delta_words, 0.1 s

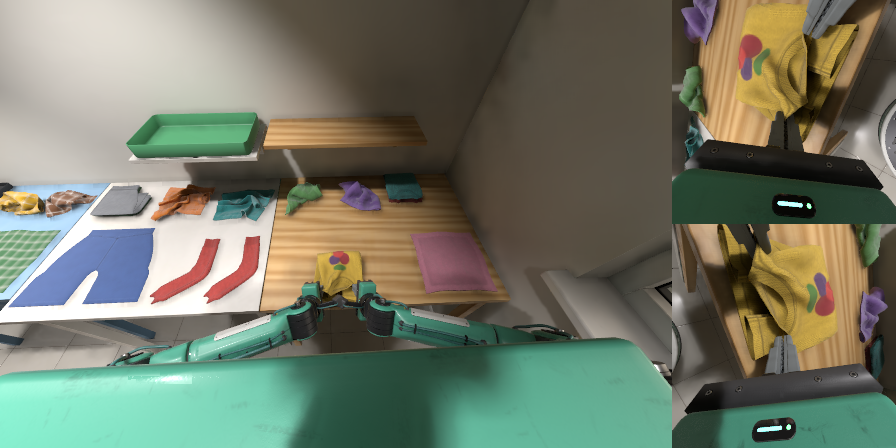R 70 754 309, -23 71 67, 4 -68 73, 2. L -54 751 303, 16 72 68, 14 66 -73, 3. Base. Head -3 52. Camera 791, 0 78 62, 100 0 0

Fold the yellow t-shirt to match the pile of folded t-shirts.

R near 3 tipaway 0 close 2 L near 3 close 3 B500500500
